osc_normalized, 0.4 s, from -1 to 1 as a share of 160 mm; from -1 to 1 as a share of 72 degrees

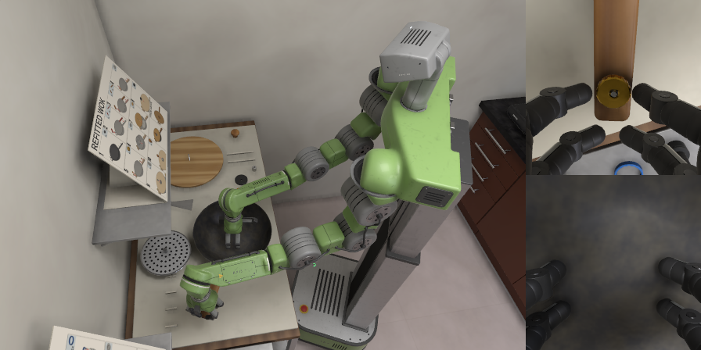R 492 150 31, 1 1 -100, -28 96 0, 69, tips 18 -43 147, 18 42 146, -18 43 146, -18 -44 147. L 472 475 102, 0 0 -100, -100 -6 0, 29, tips 19 21 146, 18 -24 146, -18 -14 145, -18 13 146. Base. Camera 200 825 1327, 16 -61 -78, -96 -29 2

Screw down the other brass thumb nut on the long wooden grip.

[0.000, 0.000, 0.000, 0.000, 0.000, 0.000, 0.14, 0.000, 0.000, 0.000, 0.000, 0.000, 0.000, 0.000, 0.000, 0.000, 0.000, 0.000, 0.000, -0.039, -0.017, 0.000, -0.002, -0.001, 0.282, 0.54, -0.005, -0.027, 0.005, 0.000, 0.031, 0.002, 0.000, 0.029, 0.005, 0.000, -0.030, 0.000, 0.000, 0.000, 0.000]
